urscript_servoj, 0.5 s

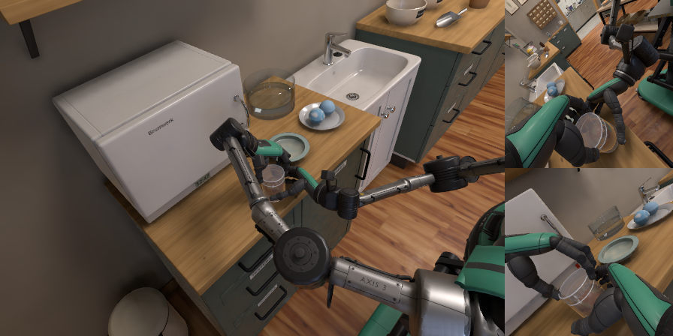R joints 49 5 -66 92 -30 -72 150, 593 126 49, 72 63 -29, 66 -75 0, 88, tips 16 -3 124, 21 101 125, 4 100 125, -12 100 121, -27 93 108. L joints 93 26 -70 52 111 -93 -73, 593 128 93, -3 1 -100, 19 98 1, 63, tips 8 -9 124, 24 -84 126, 6 -88 125, -11 -85 122, -27 -83 109. Torso joints 232. Camera 174 521 727, 55 -42 -72, -70 -71 -11
servoj([0.8638, 0.0922, -1.1589, 1.6125, -0.5229, -1.2487, 2.6228]) # right
rq_move(21) # right
set_thumb([0.016, -0.003, 0.124]) # right
set_index([0.021, 0.101, 0.125]) # right
set_middle([0.004, 0.100, 0.125]) # right
set_ring([-0.012, 0.100, 0.121]) # right
set_little([-0.027, 0.093, 0.108]) # right
servoj([1.6187, 0.4596, -1.2177, 0.9031, 1.9372, -1.6236, -1.2742]) # left
rq_move(89) # left
set_thumb([0.008, -0.009, 0.124]) # left
set_index([0.024, -0.084, 0.126]) # left
set_middle([0.006, -0.088, 0.125]) # left
set_ring([-0.011, -0.085, 0.122]) # left
set_little([-0.027, -0.083, 0.109]) # left
set_torso([0.232])

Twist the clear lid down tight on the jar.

servoj([0.8637, 0.0935, -1.1586, 1.6139, -0.5228, -1.2483, 2.6230]) # right
rq_move(35) # right
set_thumb([0.015, -0.002, 0.124]) # right
set_index([0.021, 0.096, 0.125]) # right
set_middle([0.004, 0.096, 0.125]) # right
set_ring([-0.012, 0.096, 0.121]) # right
set_little([-0.028, 0.097, 0.107]) # right
servoj([1.6194, 0.4610, -1.2178, 0.9044, 1.9367, -1.6237, -1.2732]) # left
rq_move(127) # left
set_thumb([0.018, -0.055, 0.111]) # left
set_index([0.021, -0.064, 0.123]) # left
set_middle([0.005, -0.071, 0.122]) # left
set_ring([-0.012, -0.077, 0.121]) # left
